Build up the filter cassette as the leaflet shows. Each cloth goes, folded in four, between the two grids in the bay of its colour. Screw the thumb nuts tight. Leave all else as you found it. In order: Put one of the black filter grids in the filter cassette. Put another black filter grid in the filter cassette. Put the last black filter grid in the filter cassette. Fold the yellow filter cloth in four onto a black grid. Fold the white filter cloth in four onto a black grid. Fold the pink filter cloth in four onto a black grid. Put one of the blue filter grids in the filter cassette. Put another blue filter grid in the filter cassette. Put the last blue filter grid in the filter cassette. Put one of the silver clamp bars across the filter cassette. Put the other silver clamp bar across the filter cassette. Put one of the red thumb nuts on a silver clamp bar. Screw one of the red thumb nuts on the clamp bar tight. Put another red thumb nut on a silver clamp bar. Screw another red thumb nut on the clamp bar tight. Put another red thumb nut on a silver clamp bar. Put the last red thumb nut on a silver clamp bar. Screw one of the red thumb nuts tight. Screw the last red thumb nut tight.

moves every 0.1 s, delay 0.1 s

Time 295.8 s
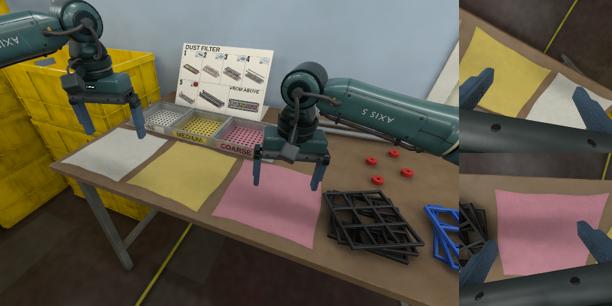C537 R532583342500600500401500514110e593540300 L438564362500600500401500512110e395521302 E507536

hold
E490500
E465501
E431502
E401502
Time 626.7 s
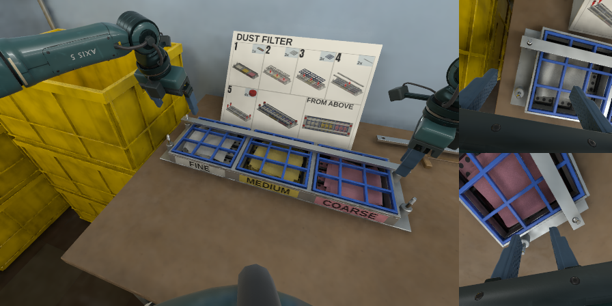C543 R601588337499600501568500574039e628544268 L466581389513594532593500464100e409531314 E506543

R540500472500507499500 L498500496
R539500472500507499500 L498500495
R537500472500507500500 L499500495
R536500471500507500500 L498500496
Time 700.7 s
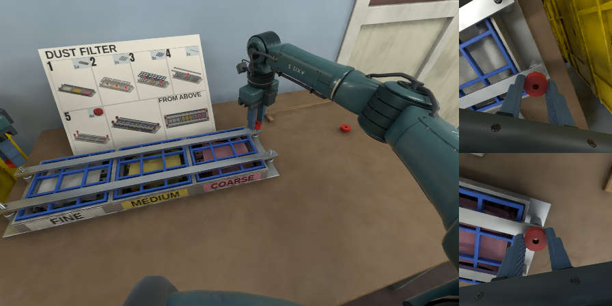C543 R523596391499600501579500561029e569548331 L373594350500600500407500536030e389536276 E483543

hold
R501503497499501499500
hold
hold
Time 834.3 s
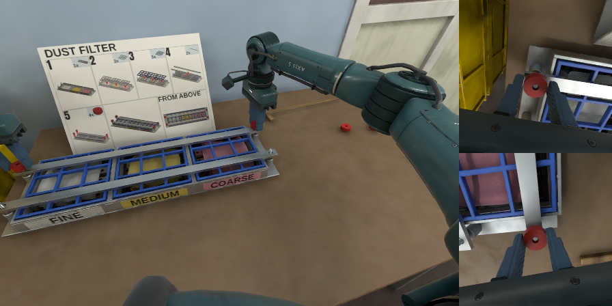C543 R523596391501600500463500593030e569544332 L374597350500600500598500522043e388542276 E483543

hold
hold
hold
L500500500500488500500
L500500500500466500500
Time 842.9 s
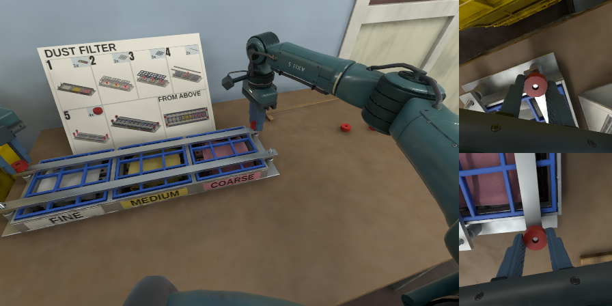C543 R523596391501600500463500593030e569544332 L374597349500600500532500595029e388542276 E483543

L500500500500510500500
L500500500500511500500
L500500500500512500500
L501500500500513500500
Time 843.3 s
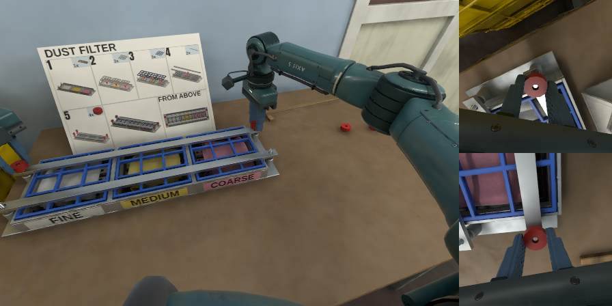C543 R523596391501600500463500593030e569544332 L374597349500600500543500590029e388542276 E483543

L501500500500511500500
L501500500500509500500
L500500500500507500500
L500500500500506500500
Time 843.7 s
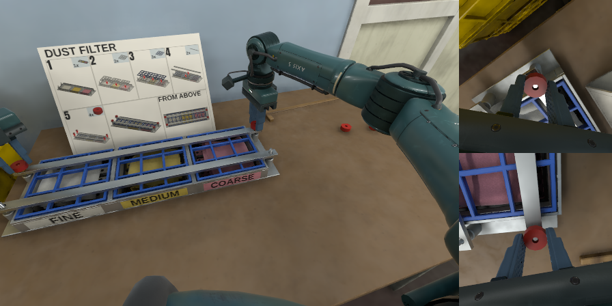C543 R523596391501600500463500593030e569544332 L374597349500600500554500584029e388542276 E483543

L500500500500499500500
hold
hold
hold
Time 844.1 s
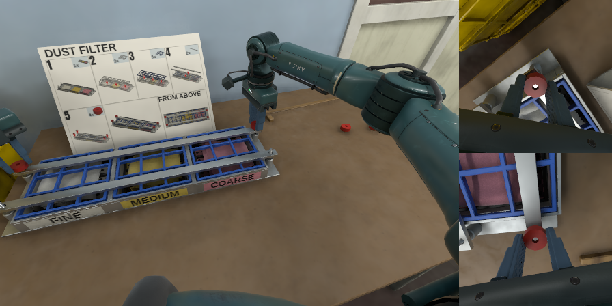C543 R523596391501600500463500593030e569544332 L374597349500600500555500584029e388542276 E483543

hold
L500500500500499500516
hold
hold
hold
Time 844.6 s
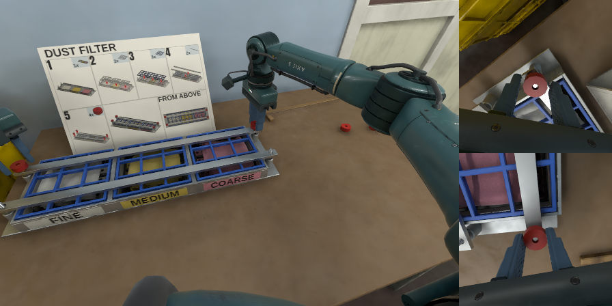C543 R523596391501600500463500593030e569544332 L374597349500600500554500584045e388542276 E483543

hold
hold
R500500500500510500500
R500500500500522500500
R500500500500527500500
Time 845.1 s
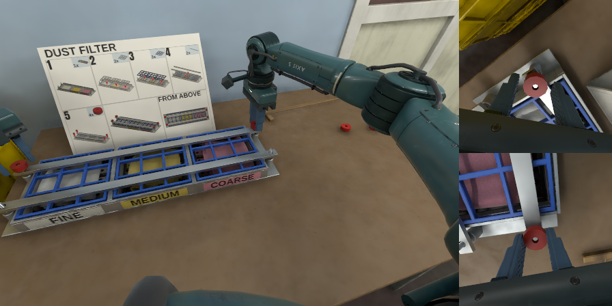C543 R523596391501600500476500597029e569544332 L374597349500600500554500584045e388542276 E483543

R500500500500528500500
R500500500500529500500
R500500500500528500500
R500500500500521500500
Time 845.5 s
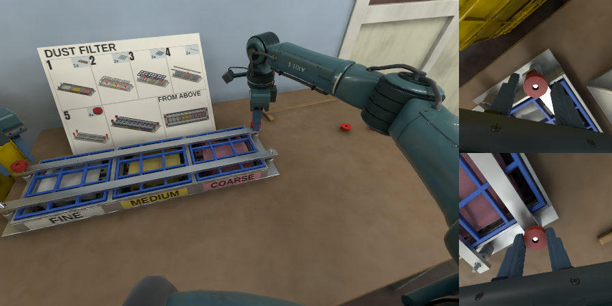C543 R523596390500600500515500599029e569545332 L374597349500600500554500584045e388542276 E483543

R500500500500515500500
R500500500500512500500
R500500500500511500500
R500500500500511499500
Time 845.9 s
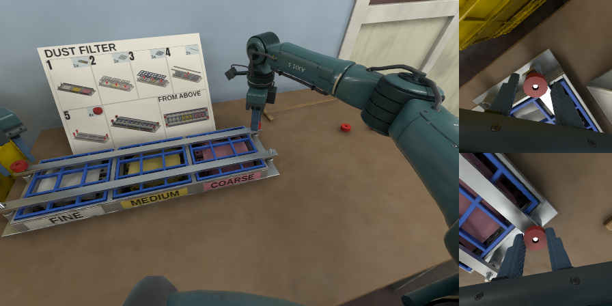C543 R523596390500600500531500595029e569545332 L374597349500600500554500584045e388542276 E483543

R500500500500511499500
R500500500500498500500
hold
hold
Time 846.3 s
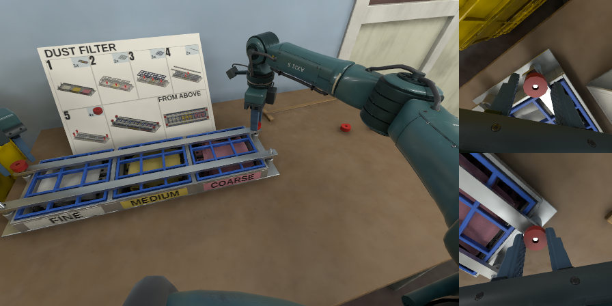C543 R523596391501600500534500594029e568545332 L374597349500600500554500584045e388542276 E483543

hold
hold
R500500500500498500511
hold
hold
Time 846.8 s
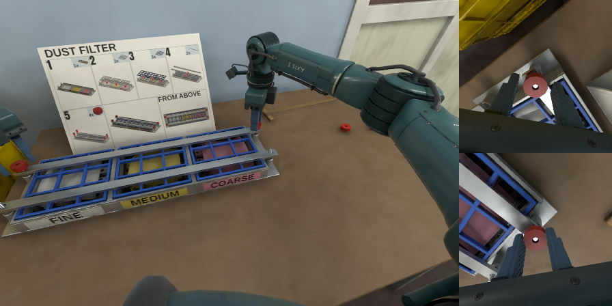C543 R523596390501600500533500594038e568545332 L374597349500600500554500584045e388542276 E483543

hold
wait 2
R500500500500500500495
hold
hold
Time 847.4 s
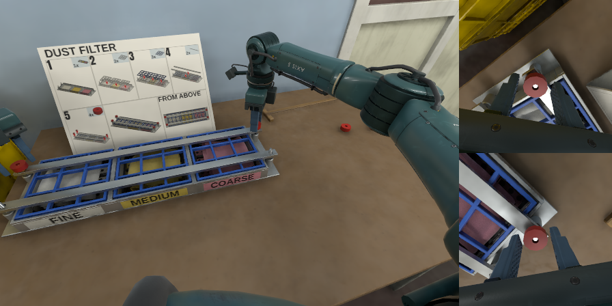C543 R523596390501600500532500595035e568545332 L374597349500600500554500584045e388542276 E483543

R500500500500500500495
hold
R500500500500500500495
hold
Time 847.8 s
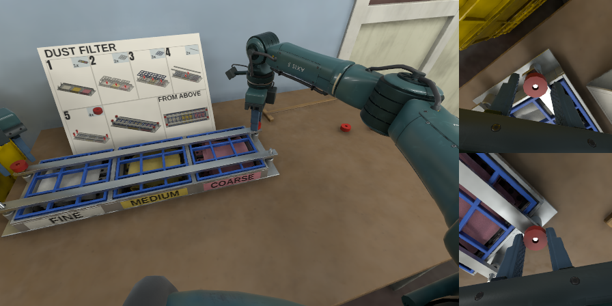C543 R523596390501600500532500595029e568545332 L374597349500600500554500584045e388542276 E483543

R500500500500500500495
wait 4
R500500500500501500500
R500500500500507500500
R500500500500513500500
R500500500500517500500
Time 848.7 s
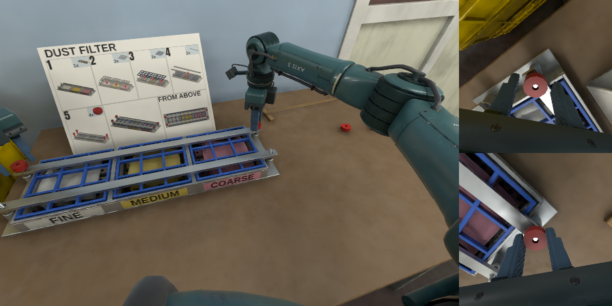C543 R523596390500600500538500593030e568545332 L374597349500600500554500584045e388542276 E483543

R500500500500518500500
R500500500500515500505
R500500500500510500500
R500500500500507500500
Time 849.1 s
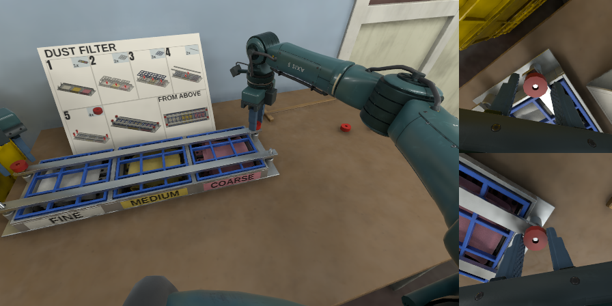C543 R523596391500600500555500584031e568545332 L374597349500600500554500584045e388542276 E483543

R500500500500506500500
R500500500500507500500
R500500500500511500500
R500500500500515500500
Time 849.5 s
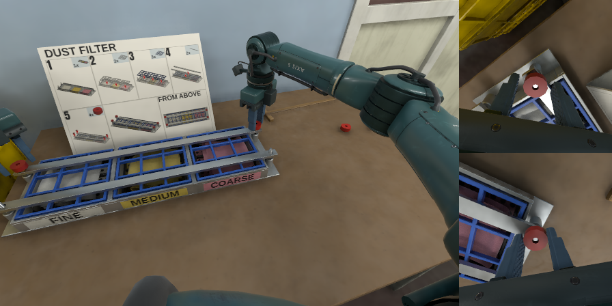C543 R523596391500600500563500577031e568545332 L374597349500600500554500584045e388542276 E483543

R500500500500516500500
R500500500500516500500
R500500500500517500500
R500500500500517500500
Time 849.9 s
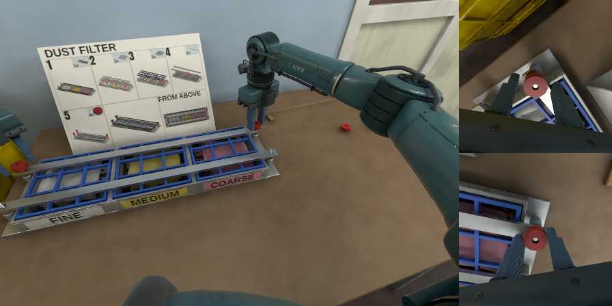C543 R523596391500600500577500563031e568545332 L374597349500600500554500584045e388542276 E483543

R500500500500516500500
R500500500500516500500
R500500500500516500505
R500500500500516500505
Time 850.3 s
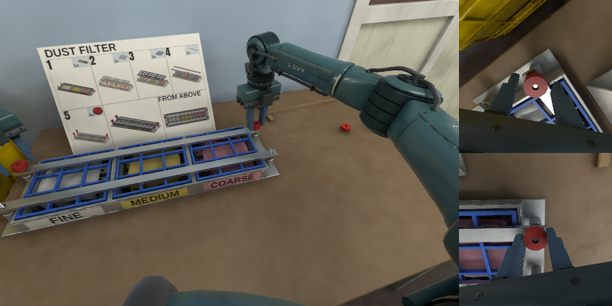C543 R523596391500600500591500540030e568546332 L374597349500600500554500584045e388542276 E483543

R500500500500516500500
R500500500500515500500
R500500500500510500505
hold
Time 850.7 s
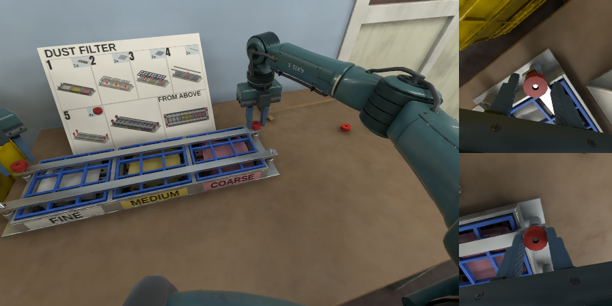C543 R523596391500600500598500521031e568546332 L374597349500600500554500584045e388542276 E483543

hold
hold
hold
R500500500500504500500
R500500500500518500500
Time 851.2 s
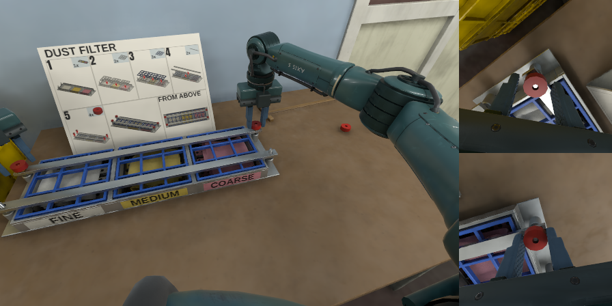C543 R523596391500600500598500519031e568546332 L374597349500600500554500584045e388542276 E483543

R500500500500533500500
R500500500500540500500
R500500500500540499500
R500500500500540500500
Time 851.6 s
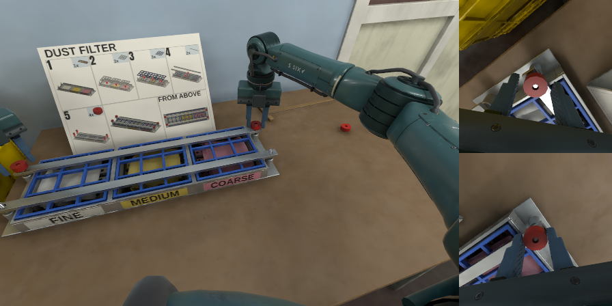C543 R523596391500600500597500474030e568546331 L374597349500600500554500584045e388542276 E483543

R500500500500540500505
R500500500500541500500
R500500500500541499505
R500500500500541499500
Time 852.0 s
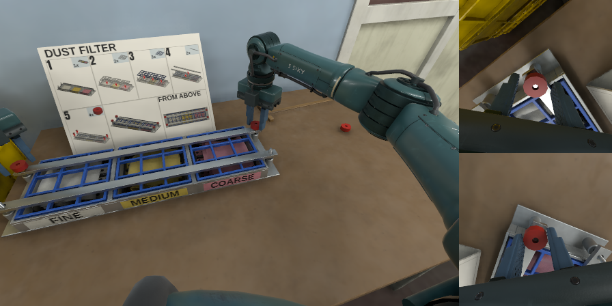C543 R523596390500600500567500426032e568547331 L374597349500600500554500584045e388542276 E483543

R500501500500540500500
R500501500500540500505
R500501500500540500500
R500500500500541500500
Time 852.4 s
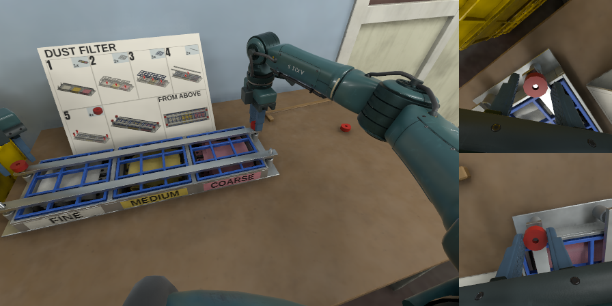C543 R523596391500600500516500401031e568548331 L374597349500600500554500584045e388542276 E483543

R500500500499531500505
R500500500500515500500
R500500500500504500505
hold
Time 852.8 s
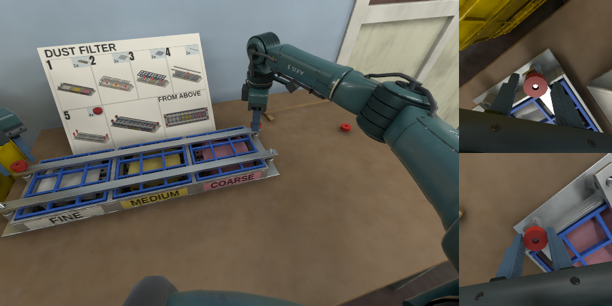C543 R523596390500600500482500402031e568548331 L374597349500600500554500584045e388542276 E483543

R500500500500500500505
hold
hold
R500500500500500500515
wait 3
